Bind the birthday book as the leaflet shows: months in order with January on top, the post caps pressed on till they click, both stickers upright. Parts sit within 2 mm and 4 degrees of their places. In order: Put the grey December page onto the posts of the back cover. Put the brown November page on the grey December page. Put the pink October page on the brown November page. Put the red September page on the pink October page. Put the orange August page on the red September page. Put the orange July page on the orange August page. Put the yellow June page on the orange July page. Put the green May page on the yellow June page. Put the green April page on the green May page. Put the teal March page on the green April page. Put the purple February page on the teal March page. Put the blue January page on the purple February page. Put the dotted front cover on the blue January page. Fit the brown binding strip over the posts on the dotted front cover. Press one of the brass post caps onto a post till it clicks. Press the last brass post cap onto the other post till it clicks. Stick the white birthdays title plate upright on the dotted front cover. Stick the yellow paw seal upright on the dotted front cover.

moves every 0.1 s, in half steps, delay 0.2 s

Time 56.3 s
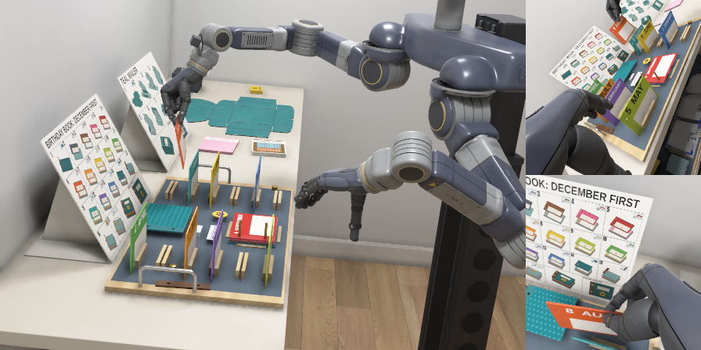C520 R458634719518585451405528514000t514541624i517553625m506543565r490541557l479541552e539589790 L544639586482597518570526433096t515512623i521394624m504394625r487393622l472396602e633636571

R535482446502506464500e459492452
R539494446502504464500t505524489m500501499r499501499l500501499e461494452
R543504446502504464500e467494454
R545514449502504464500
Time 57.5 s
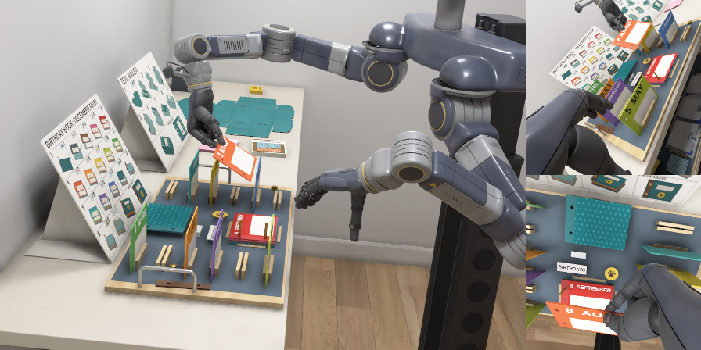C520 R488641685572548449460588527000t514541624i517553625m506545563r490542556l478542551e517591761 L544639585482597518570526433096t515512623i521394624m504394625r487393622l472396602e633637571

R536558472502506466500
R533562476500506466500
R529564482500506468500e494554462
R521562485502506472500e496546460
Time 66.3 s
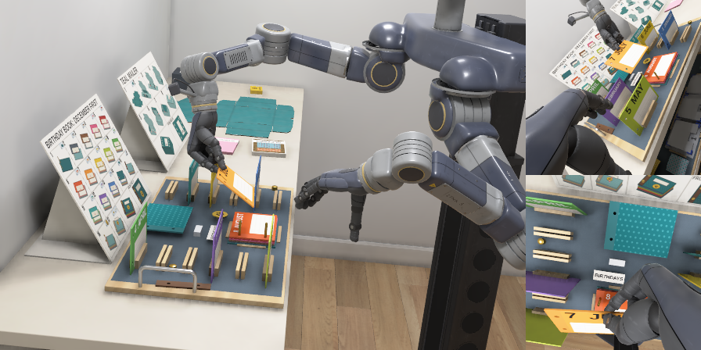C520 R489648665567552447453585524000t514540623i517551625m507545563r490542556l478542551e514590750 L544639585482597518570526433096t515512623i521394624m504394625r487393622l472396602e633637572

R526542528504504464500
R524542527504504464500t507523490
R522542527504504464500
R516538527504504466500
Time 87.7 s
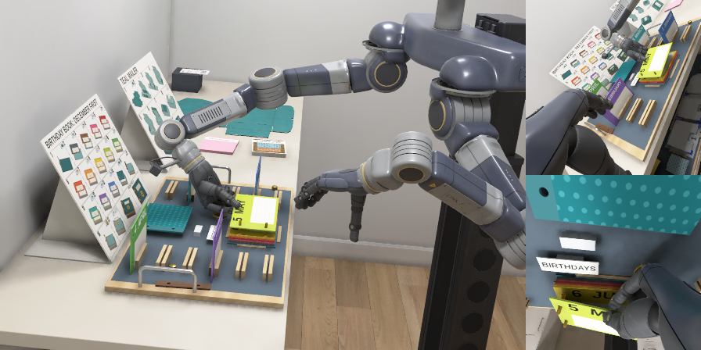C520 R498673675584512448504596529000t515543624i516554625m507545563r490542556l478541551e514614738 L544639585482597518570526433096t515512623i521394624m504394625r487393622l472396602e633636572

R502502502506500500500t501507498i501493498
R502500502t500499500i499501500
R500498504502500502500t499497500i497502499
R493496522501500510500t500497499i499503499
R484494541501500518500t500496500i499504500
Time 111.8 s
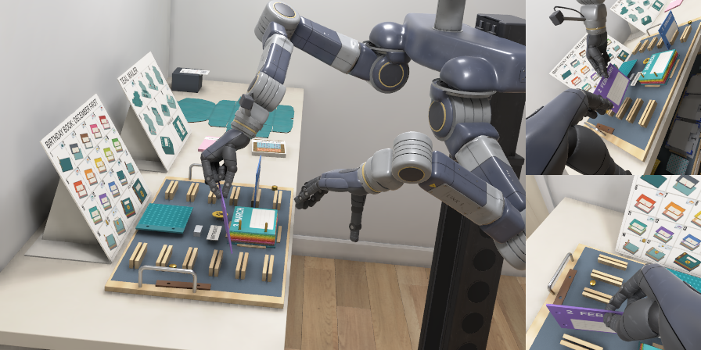C520 R491647633522587455405530511000t514542624i517553625m506544566r490540559l479539554e516572728 L544639585482597518570526433096t515512623i521394624m504394625r487393622l472396602e633636571

R503500548502506464500r499501498
R505504548502506464500e494524532
R507508549502506464500m500501499r500501499l500501499e494524526
R507512550504508464500e495528524
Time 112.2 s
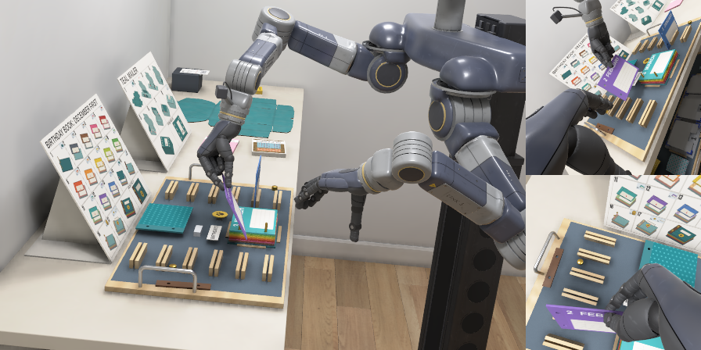C520 R492646642541580456415551515000t514542623i517553625m506544564r490541557l479540552e514576735 L544639585482597518570526433096t515512623i521394624m504394625r487393622l472396602e633636571

R507514550504508464500t506524489r500502499l500501499e496530526
R507516549502508464500
R507518549502506464500
R507520549502506464500
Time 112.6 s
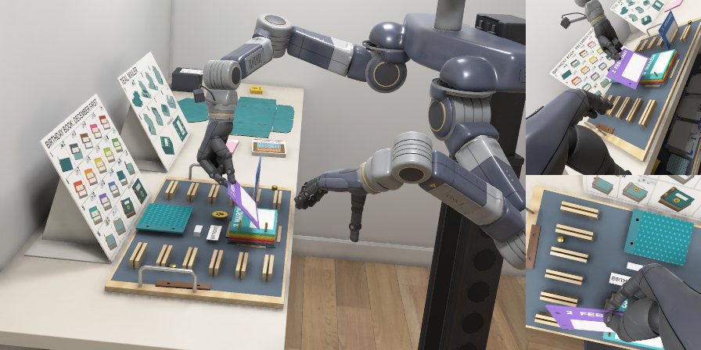C520 R494649654560565454437574522000t514542623i517553625m506545563r490543556l478541551e513583743 L544639585482597518570526433096t515512623i521394624m504394625r487393622l472396602e633636572

R509520549502508464500
R509522547502508466500
R507524545502508466500e500534508
R508528543502508464500e500534500
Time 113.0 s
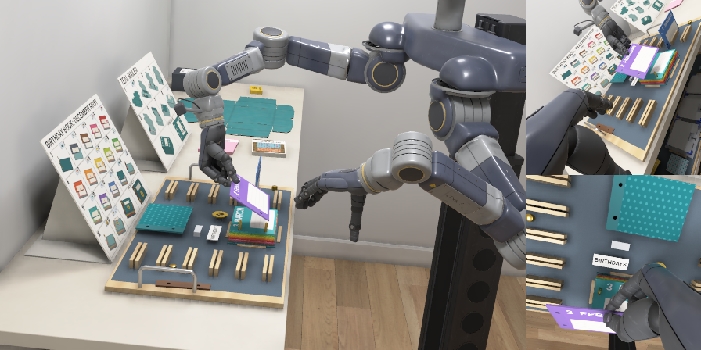C520 R496652662572550451457587526000t514542623i517553625m506545563r490543556l478542551e513589746 L544639585482597518570526433096t515512623i521394624m504394625r487393622l472396602e633636572

R508530541502508464500
R508532537502506464500
R506534532502506466500
R507536522502506470500
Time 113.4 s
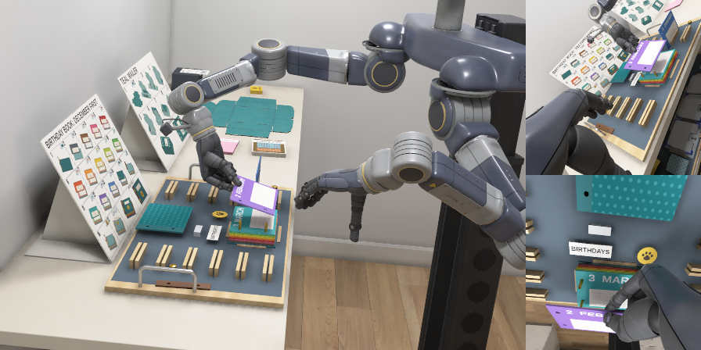C520 R497658671579530447484594529000t514542623i517553625m506545563r490543556l478542551e513598748 L544639585482597518570526433096t515512623i521394624m504394625r487393622l472396602e633636572

R505536514501504476500
R504522508501502486500
hold
hold
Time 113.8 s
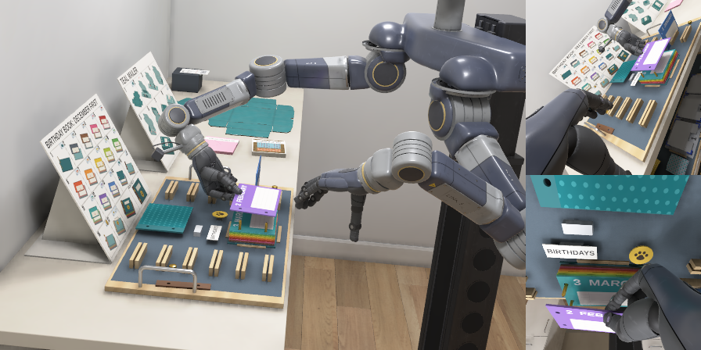C520 R498665675582513444505595530000t514542623i517553625m506545563r490543556l478542551e513608744 L544639585482597518570526433096t515512623i521394624m504394625r487393622l472396602e633636572

hold
Rt507524489
hold
hold
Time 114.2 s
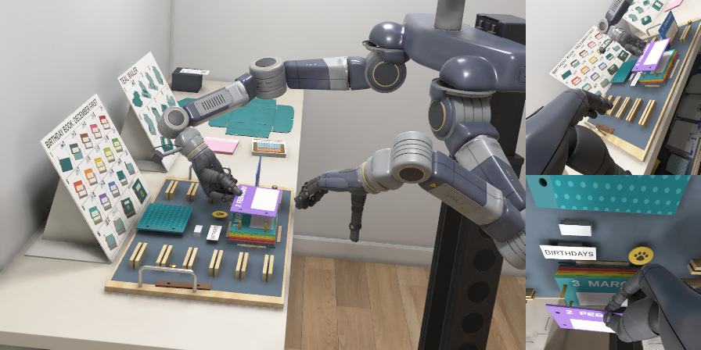C520 R498665675582513444506595530000t514542623i517553625m506545563r490543556l478542551e513609744 L544639585482597518570526433096t515512623i521394624m504394625r487393622l472396602e633636572

R500510500504496496500
R496522498506490494500
R498522498
R500514500502498500500
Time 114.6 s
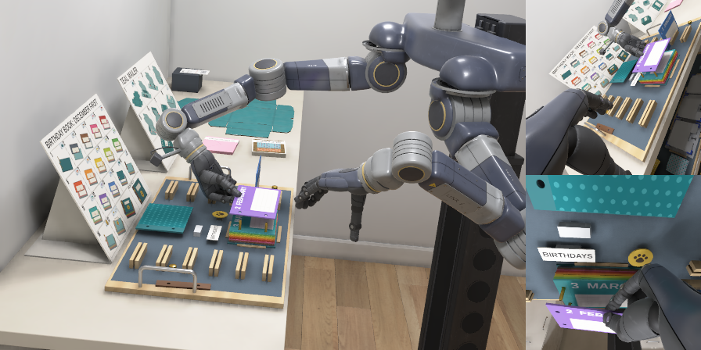C520 R498667675583513446507594532000t515542624i517553625m506545563r490543556l478542551e513609742 L544639586482597518570526433096t515512623i521394624m504394625r487393622l472396602e633636572

R502512502
R504510502504500500500
R502510502508500500500
R502510500508500500500
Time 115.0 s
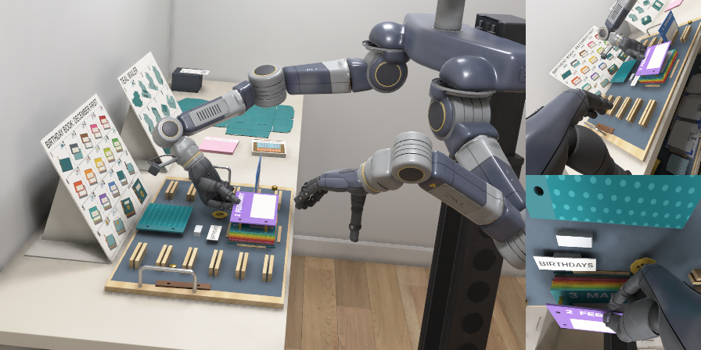C520 R498671675585513448507594534000t515542624i517553625m506545563r490543556l478542551e513612736 L544639585482597518570526433096t515512623i521394624m504394625r487393622l472396602e633636572

R502508500
R502502502502500500500
hold
hold
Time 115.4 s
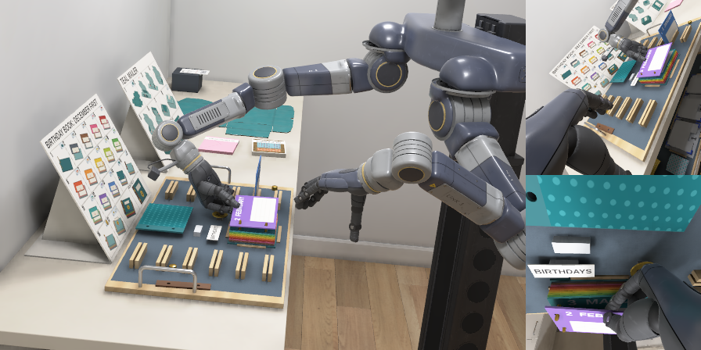C520 R498673675585515449507592539000t515542623i517553625m506545563r490543556l478542551e513613733 L544639585482597518570526433096t515512623i521394624m504394625r487393622l472396602e633636572

R502500502502500500500t506519492i503481491
R502500502504500500500t502506498i501493498
R502500502504500500500t500499500i500501500
R500498506t500498500i500502500
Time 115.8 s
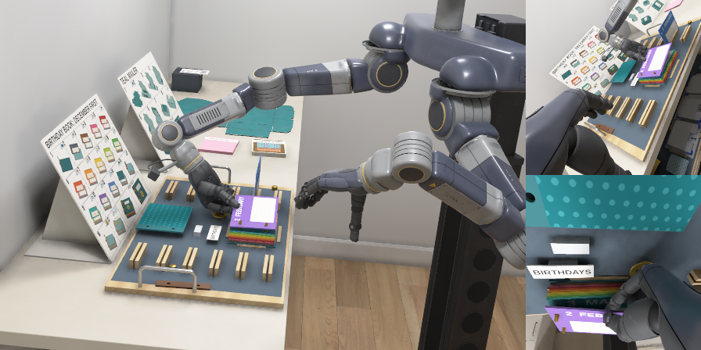C520 R498673675585516449507591540000t515541624i517554625m506545563r490543556l478542551e513612732 L544639585482597518570526433096t515512623i521394624m504394625r487393622l472396602e633636572

R493496524502500508500t500497500i499503500
R484492541501500518500t501496500i500504500e497468548
R478488539500500526500t501491500i499509499m500498503r500498504l500499504
R478486529500498532500i499507500m500499503l500499503
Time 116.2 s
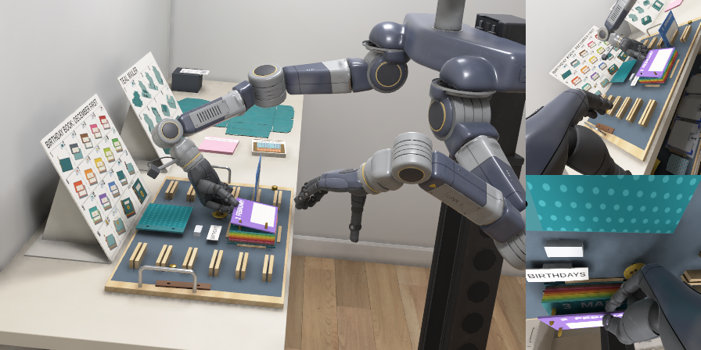C520 R496673678584521450503591542000t514538624i517557626m506545563r490543556l478542551e513612734 L544639585482597518570526433096t515512623i521394624m504394625r487393622l472396602e633636572

R489480523498494534500m500499507r500498507l501498506
R502476526494492536500r500500504l500500503
R512474535492492536500i499500500r500500502l500500503
R518474541492490536500m500500502r500500502l500500502e528450578
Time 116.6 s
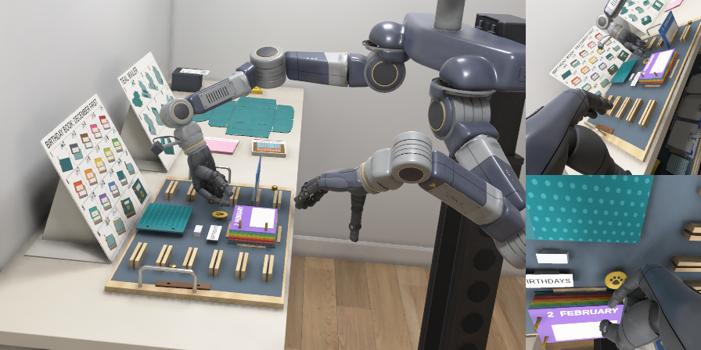C520 R492670684578540452480589540009t515530624i516564626m507543568r490541561l478540556e513602747 L544639585482597518570526433096t515512623i521394624m504394625r487393622l472396602e633636572

R522474543494490536500m500500502
R524474543494490536500m500500502r500500502
R524472543494490536500m500500502r500500502l501500501
R523472545494490534500m500500502
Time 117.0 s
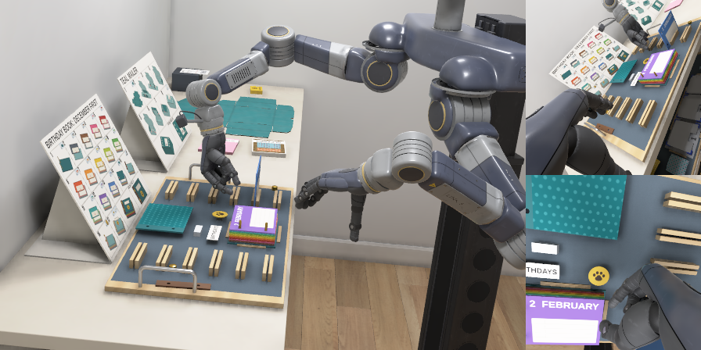C520 R496665694566560455450580532009t515530624i515564625m507543572r490541564l478540558e521589769 L544639586482597518570526433096t515512623i521394624m504394625r487393622l472396602e633636572

R525472548492490534500
R525474548494490536500l500499501
R525476546494490536500e570494568
R525476546494490536500
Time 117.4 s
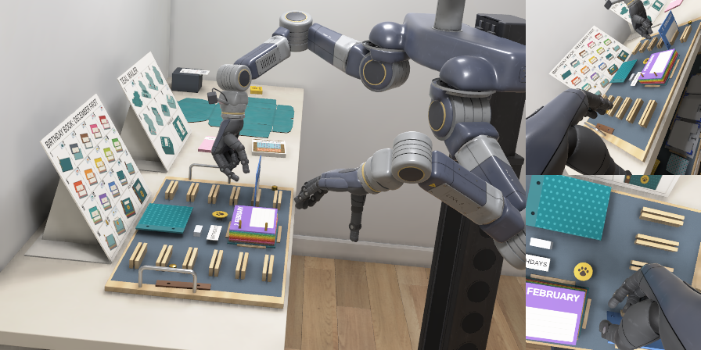C520 R500660703553572456430567525009t515530624i515564625m507543574r490541566l479540559e531583781 L544639585482597518570526433096t515512623i521394624m504394625r487393622l472396602e633636571

R525478546494490536500
R526482544496492536500
R526486540496492536500
R526490540496492536500
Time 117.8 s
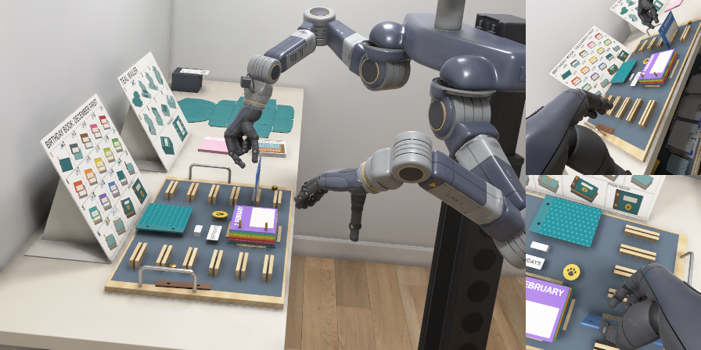C520 R505655714532584456411543516009t515530624i515564625m507543574r490541566l479539560e552580798 L544639586482597518570526433096t515512623i521394624m504394625r487393622l472396602e633636572

R524496537496492536500e592504533
R524502533494492536500e593510525
R522510527496494536500e589540523
R517514519496494534500
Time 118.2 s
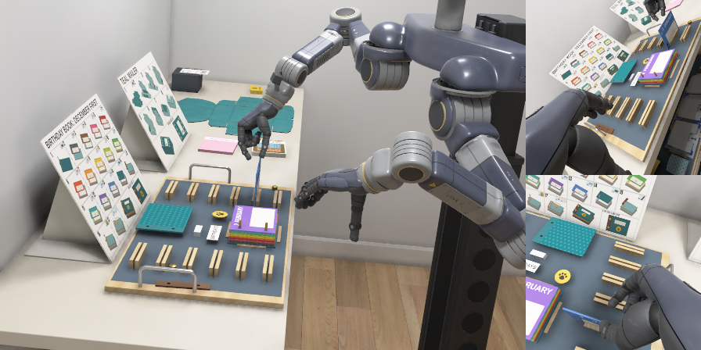C520 R509655722511588454402517509009t515530624i515564625m507543574r490541566l479539560e573582805 L544639586482597518570526433096t515512623i521394624m504394625r487393622l472396602e633637571

R509510511497496522500
hold
hold
hold
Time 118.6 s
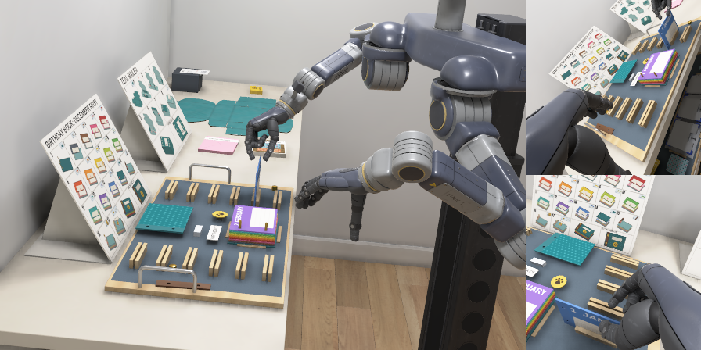C520 R511656725497588452400500506009t515530624i515564625m507543574r490541566l479539560e584591808 L544639586482597518570526433096t515512623i521394624m504394625r487393622l472396602e633636571

hold
R506510500t500503501i501495500
R510520501
R506520500t500504500i501495500
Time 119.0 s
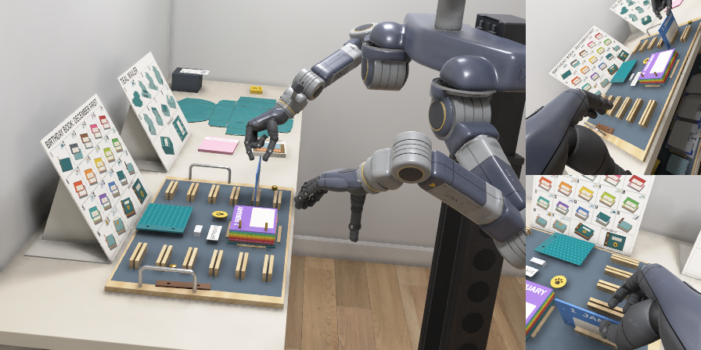C520 R510657724498588453400500506009t515530624i515564625m507543574r490541566l479539560e585591808 L544639586482597518570526433096t515512623i521394624m504394625r487393622l472396602e633636571

R502514500t499505500i500495500
R502510500502500500500t499505500i500495500
Rt500505500i501494500
R502500502t500505500i501494500
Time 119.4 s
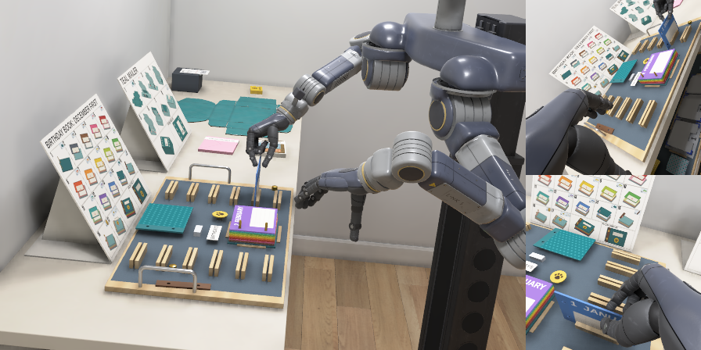C520 R511661724498588453400501506001t515535625i516558626m507543574r490541566l479539560e586597808 L544639586482597518570526433096t515512623i521394624m504394625r487393622l472396602e633636571

R502500502t500505500
Rt500502499
R502496500t501511495i502488495m500500499r500500499l500501499
R502478502t502520491i504479490m500500497r500500497l501500497
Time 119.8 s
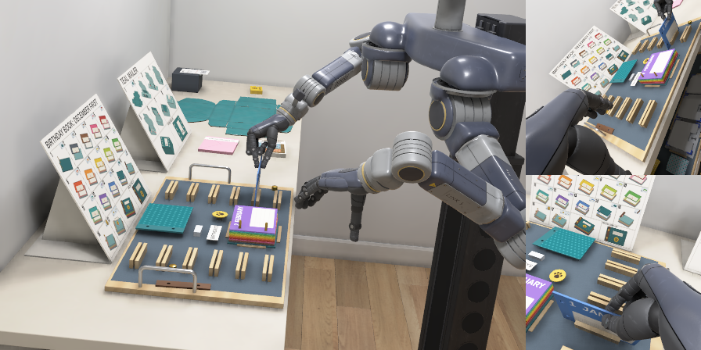C520 R511661724498588453400500506000t515539625i517554626m507543574r490541566l479539560e586597808 L544639586482597518570526433096t515512623i521394624m504394625r487393622l472396602e633636571

R500460500500502498500t503527487i505474486
R498458494501504488500i505475487m500500497r500500497l501501497e466428494
R497466488501506476500m500500497r500500497l501501497e439412484
R491476479504508470500t504525489m500500497
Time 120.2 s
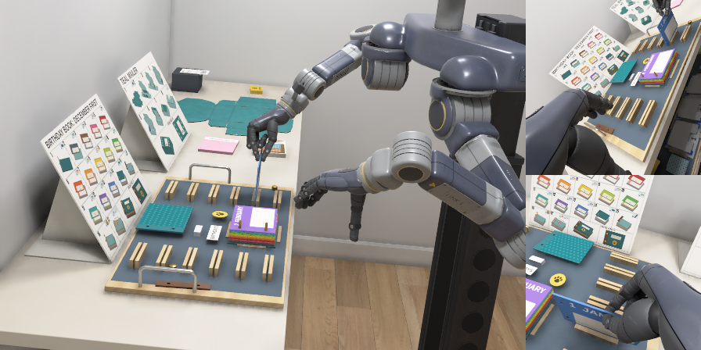C520 R511656724499588453400502507000t515540624i517551625m507543571r490541563l479539557e585592808 L544639586482597518570526433096t515512623i521394624m504394625r487393622l472396602e633636571

R488482471504508468500t505525489m500500497r500500497l500500498e419462477
R486488465502508466500e419496479
R488490463502508464500t506525489m500500497r500501497l500500498e417516477
R490494461502508464500e416524471
